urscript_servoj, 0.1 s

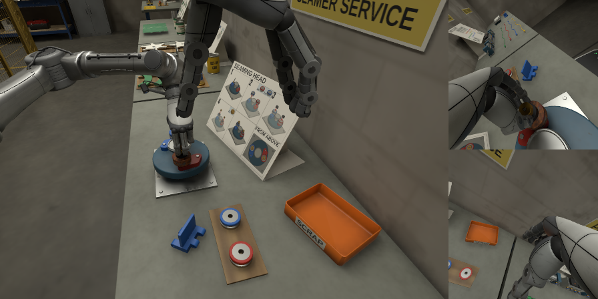R joints 121 28 -65 65 -98 97 -118, 602 116 1332, 0 0 -100, 100 0 0, 104, tips 9 -10 133, 25 112 135, 7 113 135, -11 113 131. L joints 9 92 -4 106 126 -76 -62, 473 491 1001, -1 0 -100, -22 98 0, 21, tips 15 -30 134, 25 -67 135, 6 -67 135, -11 -44 67. Torso joints 709. Camera 566 -138 1457, 5 80 -60, 100 -8 -2
servoj([2.1052, 0.4889, -1.1417, 1.1329, -1.7187, 1.6870, -2.0559]) # right
rq_move(0) # right
set_thumb([0.009, -0.010, 0.133]) # right
set_index([0.025, 0.112, 0.135]) # right
set_middle([0.007, 0.113, 0.135]) # right
set_ring([-0.011, 0.113, 0.131]) # right
servoj([0.1619, 1.6128, -0.0671, 1.8495, 2.1965, -1.3188, -1.0778]) # left
rq_move(204) # left
set_thumb([0.015, -0.030, 0.134]) # left
set_index([0.025, -0.067, 0.135]) # left
set_middle([0.006, -0.067, 0.135]) # left
set_ring([-0.011, -0.044, 0.067]) # left
set_torso([0.709])

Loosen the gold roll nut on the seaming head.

servoj([2.1058, 0.4896, -1.1418, 1.1323, -1.7191, 1.6870, -2.0569]) # right
servoj([-0.0814, 1.7510, 0.0535, 1.9298, 2.2254, -1.0378, -0.9182]) # left
rq_move(241) # left
set_thumb([0.018, -0.059, 0.123]) # left
set_index([0.023, -0.050, 0.129]) # left
set_middle([0.006, -0.052, 0.129]) # left
set_ring([-0.011, -0.044, 0.064]) # left
